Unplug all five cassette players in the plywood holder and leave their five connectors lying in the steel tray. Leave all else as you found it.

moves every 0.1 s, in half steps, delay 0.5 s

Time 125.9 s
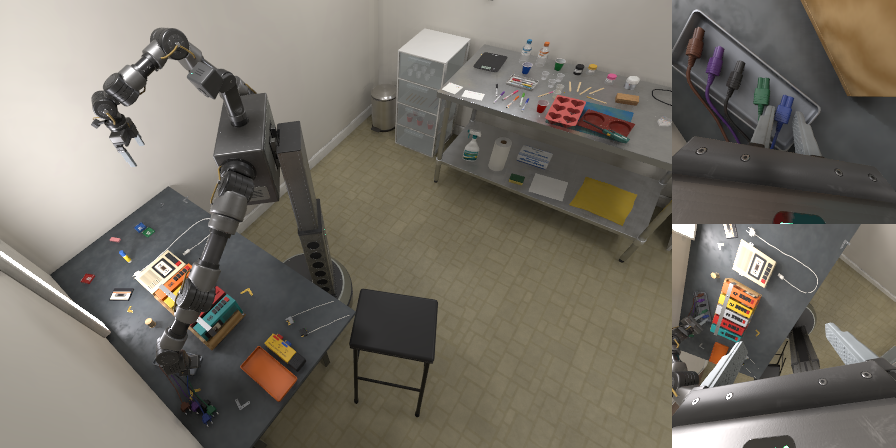C551 R289715519500600500491500600110e338640574 L311873375481594528597515518027e355765396

L529378491512480501500
L539384500514478498523
L552390508518476492500
L566400515519474489532
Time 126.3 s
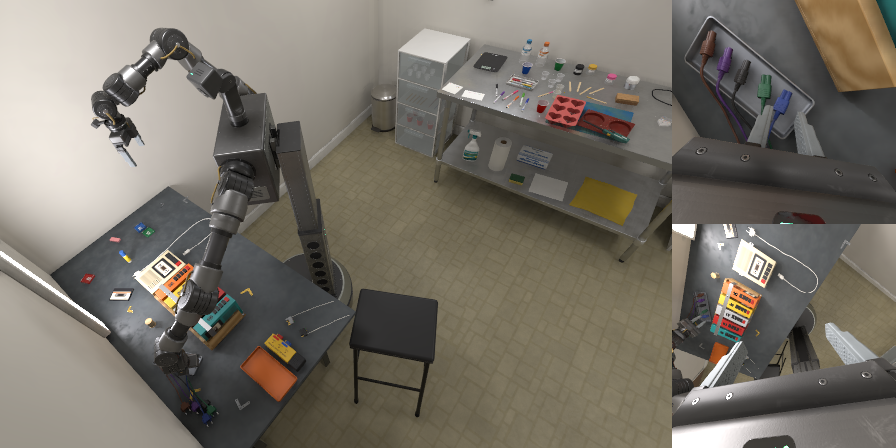C551 R289715519500600500491500600110e338640574 L313864373479594528597515521032e360760391

L571412517517472490500
L572424519512468497532
L566436516506464504500
L561448519501462508500
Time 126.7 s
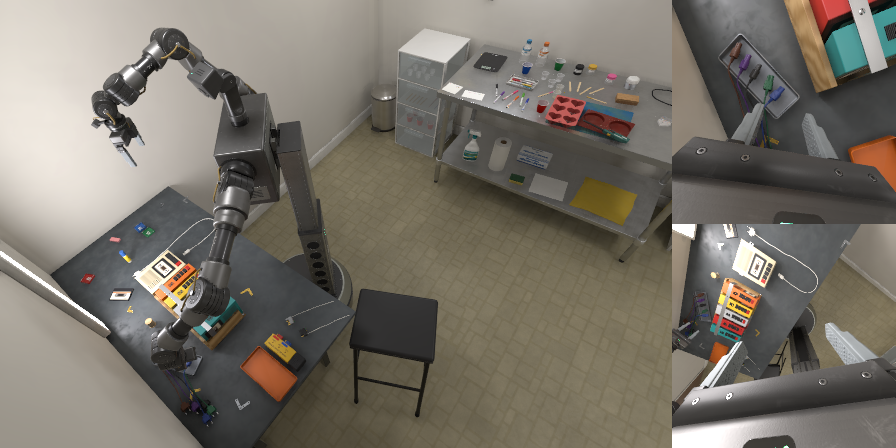C551 R289715519500600500491500600110e338640574 L319841372476592531593513535062e376742381

L558452518500462511500e573412516
L552458519500466509500e567432518
L542466512501472506500
L528478509500480504500
